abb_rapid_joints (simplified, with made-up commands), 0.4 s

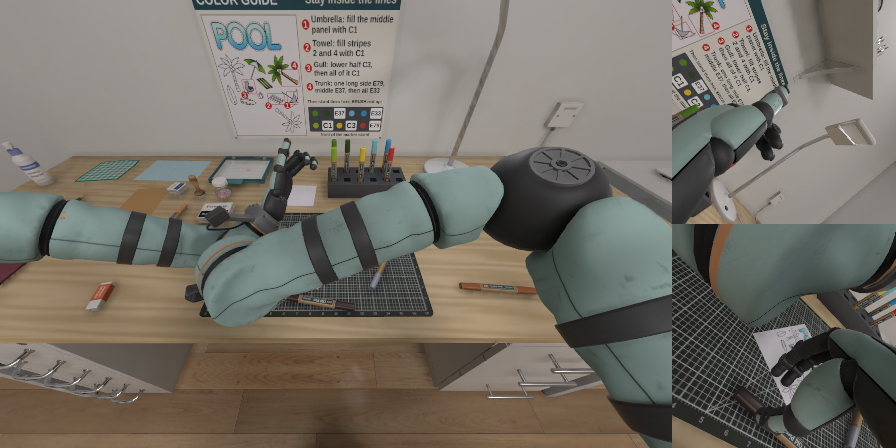R joints 124 22 -90 101 101 -109 153, 502 94 51, 0 0 -100, 99 -17 0, 31, tips 12 18 105, 20 61 106, 6 61 105. L joints 117 60 -115 108 -45 -78 -75, 608 33 240, -1 -89 46, -99 -7 -15, 0, tips 54 -80 67, 19 -57 83, 4 -59 87. Torso joints 88. Base. Head 0 23. Camera 276 1 430, 72 0 -69, 0 -100 0
T_ROB_R: MoveAbsJ [123.7,21.8,-89.6,100.7,101.3,-108.5,152.6], v10, fine, tool0;
T_ROB_R: g_MoveTo 31.0;
T_ROB_R: Set_thumb [12.1,17.5,104.5];
T_ROB_R: Set_index [20.1,61.1,105.6];
T_ROB_R: Set_middle [5.7,61.1,105.3];
T_ROB_L: MoveAbsJ [116.6,59.7,-115.3,108.2,-44.9,-78.0,-74.7], v10, fine, tool0;
T_ROB_L: g_MoveTo 0.0;
T_ROB_L: Set_thumb [53.9,-80.4,66.7];
T_ROB_L: Set_index [19.3,-57.4,82.8];
T_ROB_L: Set_middle [4.1,-58.9,86.8];
Set_torso [88.4];
Set_base [0.0,0.0,0.0];
Set_head [0.1,22.9];

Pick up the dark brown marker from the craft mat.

T_ROB_R: MoveAbsJ [120.4,19.8,-91.9,99.9,96.2,-106.8,153.4], v100, fine, tool0;
T_ROB_R: g_MoveTo 30.9;
T_ROB_R: Set_thumb [12.2,17.6,104.6];
T_ROB_R: Set_index [20.1,61.2,105.5];
T_ROB_R: Set_middle [5.7,61.2,105.3];
T_ROB_L: Set_thumb [53.7,-80.5,66.8];
T_ROB_L: Set_index [19.3,-57.3,82.7];
T_ROB_L: Set_middle [4.1,-58.8,86.7];
Set_base [-0.1,-0.1,0.0];
